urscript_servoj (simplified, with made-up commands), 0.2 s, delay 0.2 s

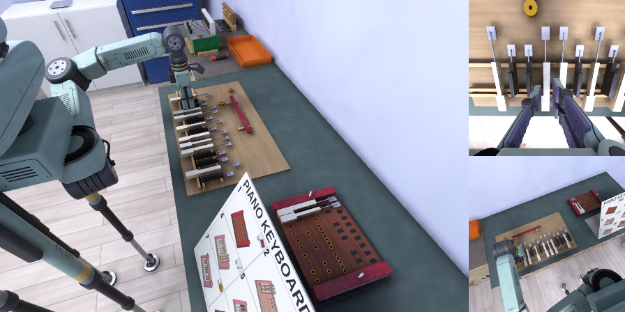R joints -105 106 77 105 71 98 -4, 529 353 78, 0 0 -100, 0 -100 0, 19. Torso joints 591. Base. Camera 497 -503 641, 16 66 -73, 96 -28 -4
servoj([-1.8258, 1.8436, 1.3461, 1.8359, 1.2475, 1.7071, -0.0632])
rq_move(214)
set_torso([0.591])
set_base([0.000, 0.000, 0.0000])

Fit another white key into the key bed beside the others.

servoj([-1.8286, 1.8251, 1.3686, 1.8551, 1.2702, 1.6861, -0.0699])
